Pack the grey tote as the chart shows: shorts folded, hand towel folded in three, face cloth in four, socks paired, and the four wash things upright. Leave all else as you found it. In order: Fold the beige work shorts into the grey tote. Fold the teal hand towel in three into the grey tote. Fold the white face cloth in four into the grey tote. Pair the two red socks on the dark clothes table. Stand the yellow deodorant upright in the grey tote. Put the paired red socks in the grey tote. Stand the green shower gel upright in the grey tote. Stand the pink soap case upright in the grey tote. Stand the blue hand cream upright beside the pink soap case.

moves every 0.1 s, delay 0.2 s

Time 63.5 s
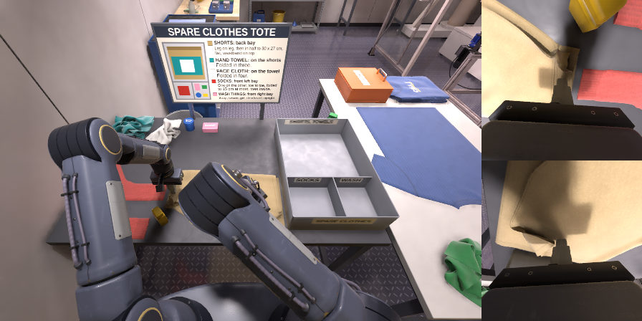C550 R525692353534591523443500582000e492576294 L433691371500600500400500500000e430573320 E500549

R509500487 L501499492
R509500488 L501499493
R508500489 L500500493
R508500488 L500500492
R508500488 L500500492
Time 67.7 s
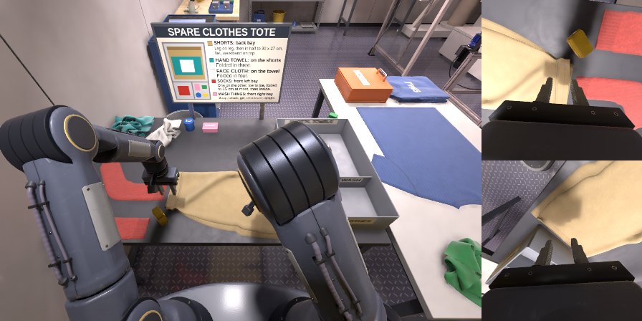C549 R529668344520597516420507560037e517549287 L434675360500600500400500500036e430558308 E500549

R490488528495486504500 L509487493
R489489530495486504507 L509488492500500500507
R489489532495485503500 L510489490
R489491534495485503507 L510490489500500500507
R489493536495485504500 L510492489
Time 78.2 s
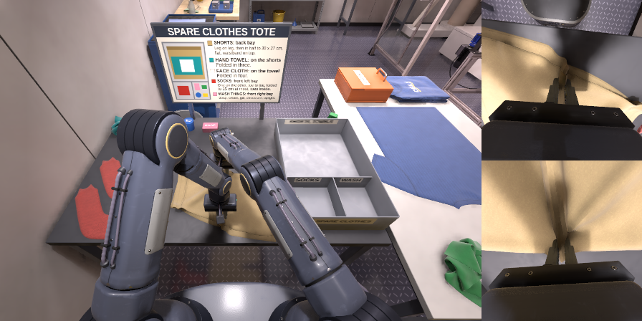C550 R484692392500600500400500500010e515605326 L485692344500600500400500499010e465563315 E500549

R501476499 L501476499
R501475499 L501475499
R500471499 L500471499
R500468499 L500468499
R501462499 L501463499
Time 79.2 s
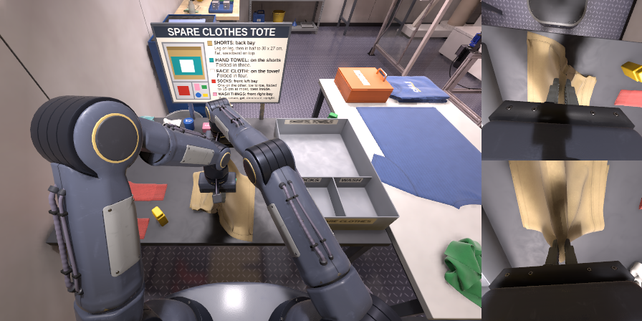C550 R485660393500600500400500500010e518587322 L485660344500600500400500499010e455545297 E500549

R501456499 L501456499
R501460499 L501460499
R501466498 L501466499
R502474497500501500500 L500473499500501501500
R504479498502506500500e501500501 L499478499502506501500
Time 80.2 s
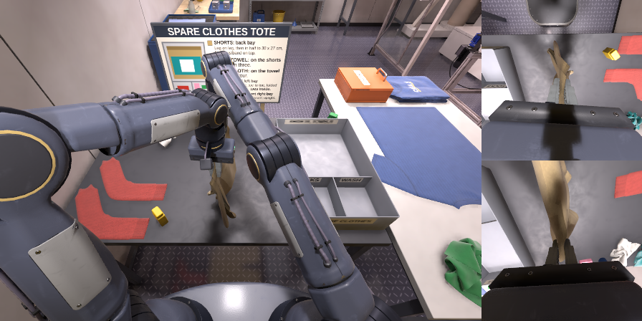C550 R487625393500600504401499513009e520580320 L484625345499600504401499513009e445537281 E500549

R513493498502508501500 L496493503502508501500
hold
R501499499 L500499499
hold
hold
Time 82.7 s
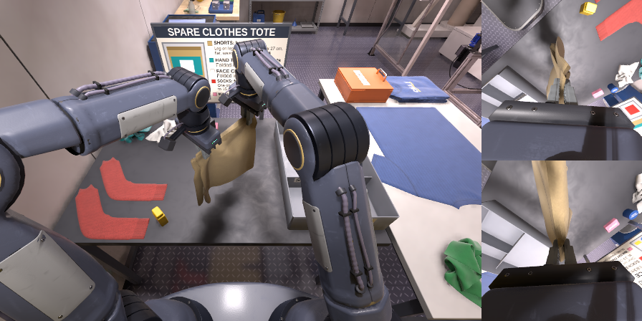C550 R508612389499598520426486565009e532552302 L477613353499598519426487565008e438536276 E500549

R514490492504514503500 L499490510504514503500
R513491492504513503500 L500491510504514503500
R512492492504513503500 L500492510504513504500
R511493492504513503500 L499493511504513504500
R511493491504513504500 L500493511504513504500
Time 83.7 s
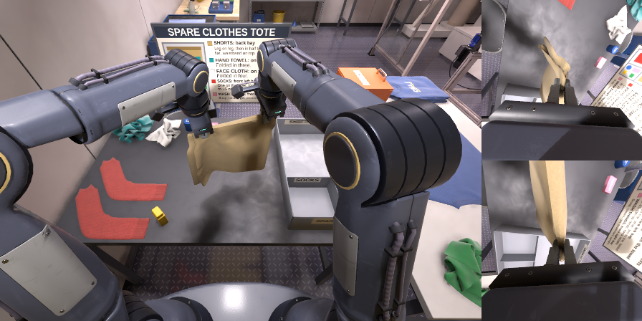C549 R521605382499594534469468589008e539540285 L476605366499594534469468589008e438537279 E500549

R508495490504513505500 L504495512505513505500
R507495489504513505500 L505496513504513505500
R506496491504511504500 L504497511503510504500
R503498495 L502498505502505502500
hold
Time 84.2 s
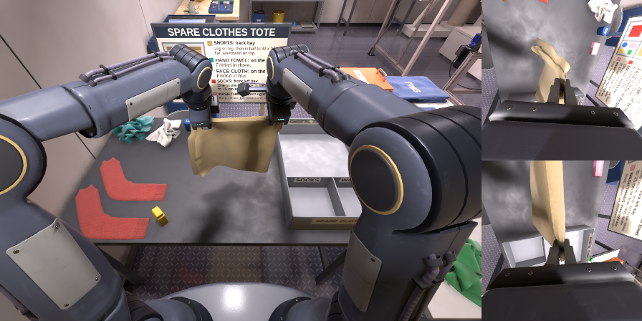C549 R526602376499591541495459591008e541536276 L478602373499591541495459591008e439538282 E500549

R500499498
hold
hold
hold
hold
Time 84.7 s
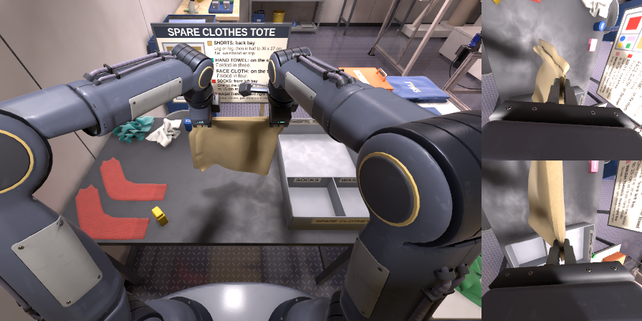C549 R526602375500591542500458591008e542535274 L478602375500591542499458591008e439539283 E500549

hold
hold
hold
hold
hold
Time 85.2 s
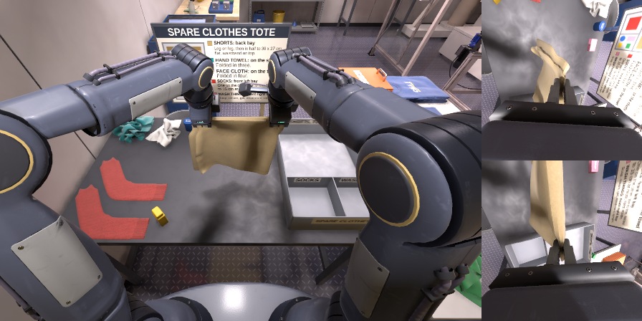C549 R526602375500591542500458591008e542535274 L478602375500591542499458591008e439539283 E500549

hold
hold
hold
hold
hold
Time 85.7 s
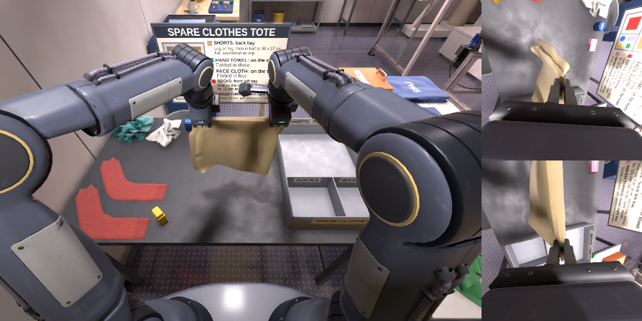C549 R526602375500591542500458591008e542535274 L478602375500591542499458591008e439539283 E500549

hold
hold
hold
hold
hold
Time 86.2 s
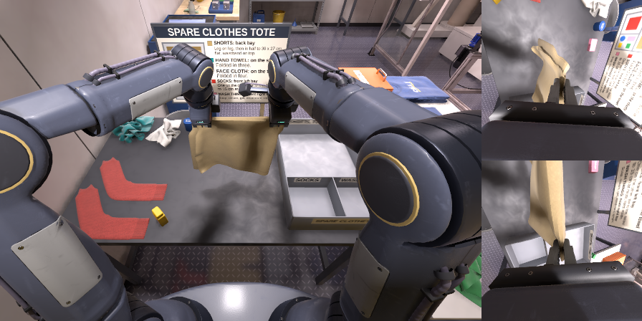C549 R526602375500591542500458591008e542535274 L478602375500591542499458591008e439539283 E500549

hold
hold
hold
hold
hold
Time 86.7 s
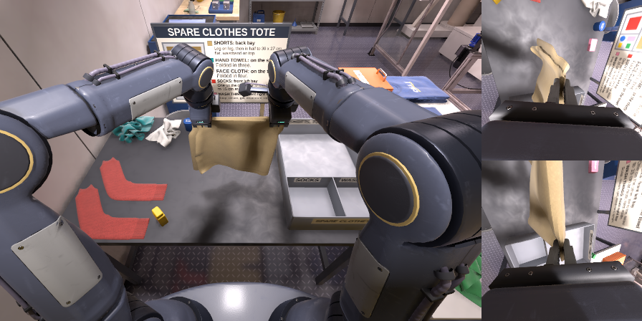C549 R526602375500591542500458591008e542535274 L478602375500591542499458591008e439539283 E500549

B501497500
B505489500
B511479500
B517467501
B522458501
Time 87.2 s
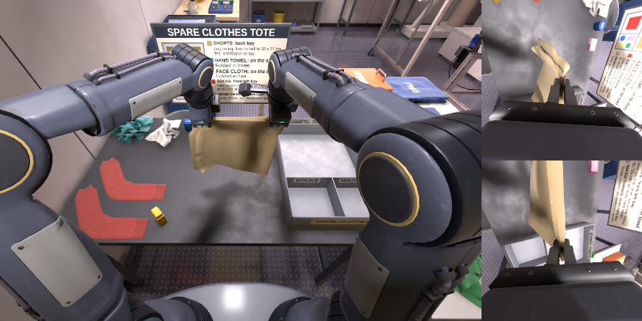C549 R527602376500591542499458591008e543536275 L478602375500591542499458591008e440539284 E500549

B525451501
B528445501
L500498498 B529442501
B529444501
B528446501
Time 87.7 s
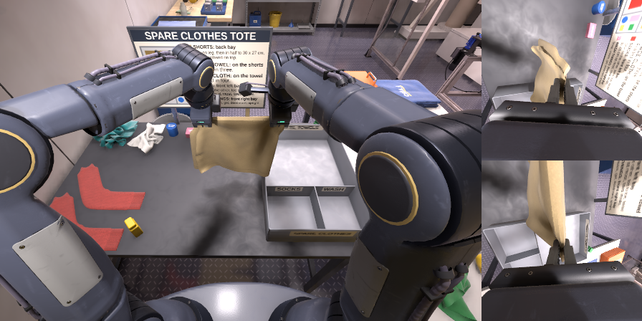C549 R527602376500591542500458591008e542536275 L478602375500591542499458591008e440539284 E500549

B525451501
B521457501
B516467501
B511478500
B505490500
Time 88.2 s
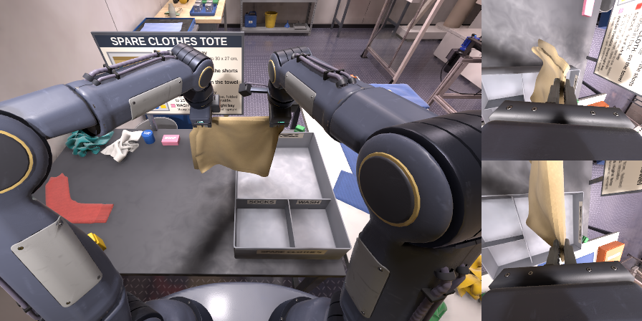C550 R526602375500591542500458591008e541535274 L478602375499591542499458591008e438539282 E500549

hold
hold
hold
hold
hold
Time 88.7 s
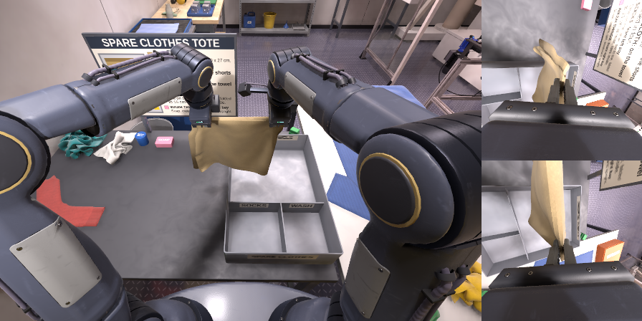C549 R526602375500591542499458591008e542535274 L478602375500591542499458591008e439539283 E500549

hold
hold
R503499500501500500500 L503499500501500500500
R520499506505500500500 L519499506505500500500
R538500512509500500500 L537499513509500500500
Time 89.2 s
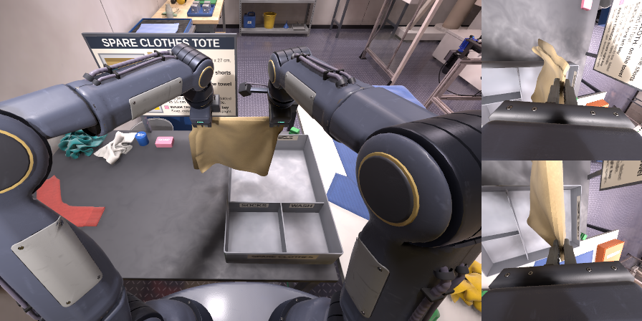C549 R526602375500591542500458591008e542535274 L478602375500591542499458591008e439539283 E500549

R546500515512500500500 L545500516512501501500
R545500516512500500500 L545500517513501501500
R540499515512500500500 L540500516512500500500
R536500514512501500500 L535500515512500500500
R532500514512501500500 L531500515512501500500
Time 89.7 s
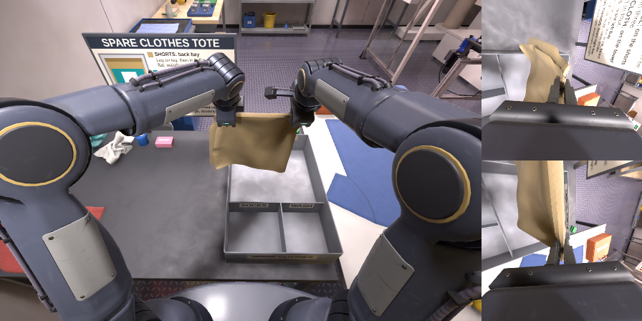C549 R544603382500583556500444583007e550534273 L496603382499583556500444583008e448540288 E500549

R529500514512500500500 L529501515512501500500
R523501514512500500500 L523501514512500500500
R519502514513500500500 L518501514513500500500
R513502513513501500500 L512502514513500500500
R508502512512501500500 L507503513512500500500
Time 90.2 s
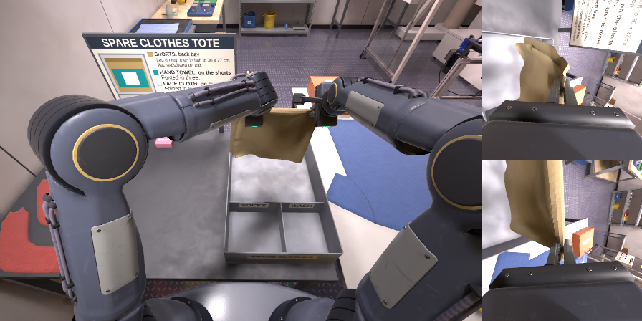C550 R560604390500569572500428569007e559535274 L512604391500569572500428569008e462542292 E500549

R503505513511500500500 L502506513511500500500
R501510512510500500500 L500510513511501500500
R499517512510500500500 L499517512511501500500
R499524512511500500500 L499524511510500500500
R499530512511500500500 L499529512510499500500
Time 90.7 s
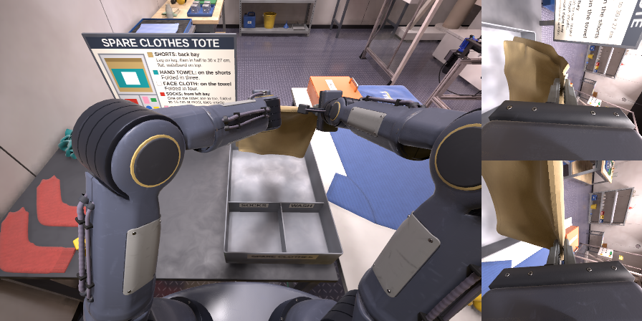C550 R565607398500553585500415553007e563537280 L516607399500552585501415552008e472545292 E500549

R499533511510500500500 L499533512510500499500
R499535511510500500500 L499536511511500499500
R499535510510500500500 L499535509510500500500
R499521505507500500500 L499520506506500500500
R499506500 L499506501503500499500
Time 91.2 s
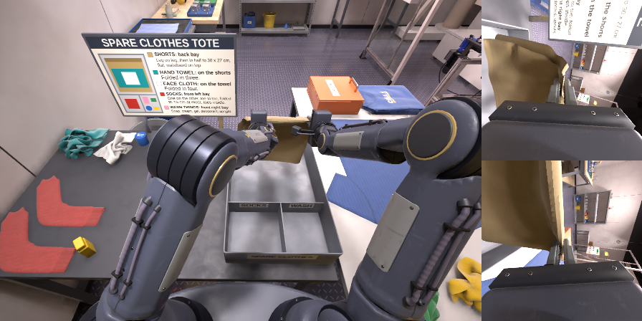C549 R565624405501536593500407536007e568546296 L516624406500536593501407536008e489554296 E500549

hold
hold
hold
R499499500
R498499500 L497498500
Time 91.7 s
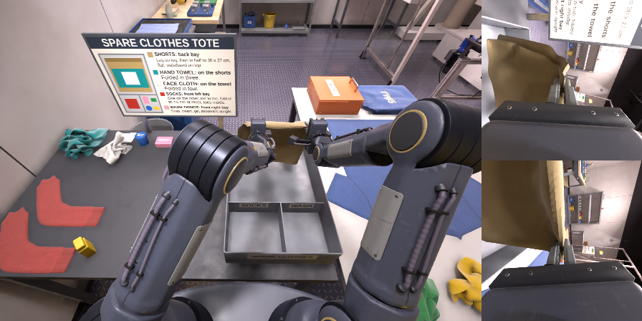C550 R565630407500531595501405531007e569550302 L517630407501531595500405531008e491558299 E500549

R497498500 L496498500
R498498500
hold
hold
hold
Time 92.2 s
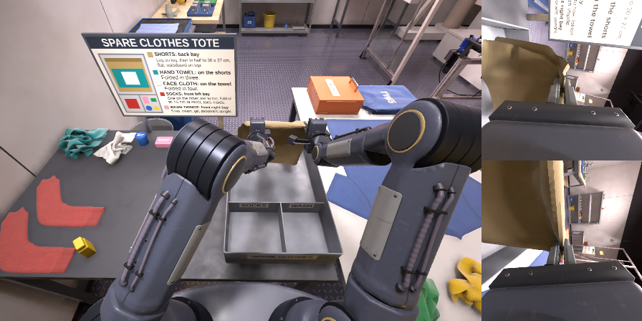C550 R564630407500531595501405531007e569550302 L516630407501531595500405531008e490558299 E500549

hold
R499498499
hold
hold
hold
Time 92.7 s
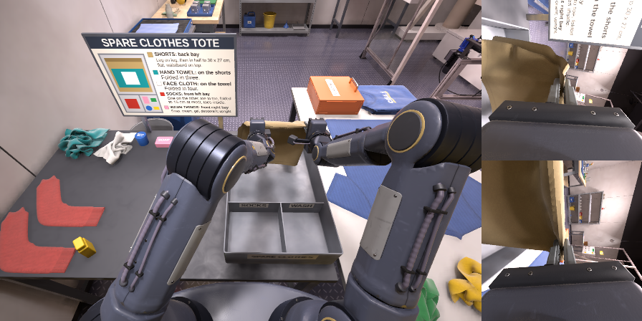C550 R564630407500531595501405531007e569550302 L516630407501531595500405531008e490558299 E500549

hold
hold
hold
hold
hold
